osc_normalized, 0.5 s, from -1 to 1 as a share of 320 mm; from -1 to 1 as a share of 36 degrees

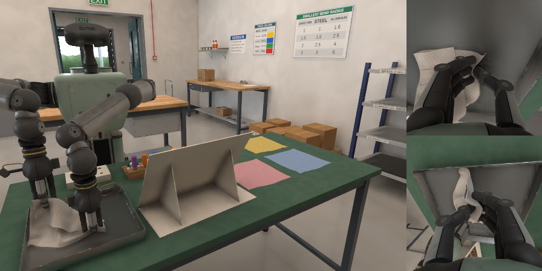R 559 -173 109, 17 4 -98, -97 -14 -17, 0, tips 0 -6 143, 23 5 144, 0 11 147, -23 5 145. L 621 -47 25, -6 0 -100, 99 13 -6, 0, tips 0 6 143, 23 -6 145, 0 -11 146, -23 -5 145. Base. Camera 1372 21 537, -88 36 -30, 38 92 0

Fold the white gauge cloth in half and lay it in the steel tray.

[0.000, 0.000, 0.000, 0.000, 0.000, 0.000, 1.00, 0.000, 0.000, 0.000, 0.000, 0.000, 0.000, 0.000, 0.000, 0.000, 0.000, 0.000, 0.000, -0.003, 0.001, 0.027, 0.005, -0.072, -0.001, 1.00, 0.000, 0.000, 0.000, 0.000, 0.000, 0.000, 0.000, 0.000, 0.000, 0.000, 0.000, 0.000, 0.000, 0.000, 0.000]
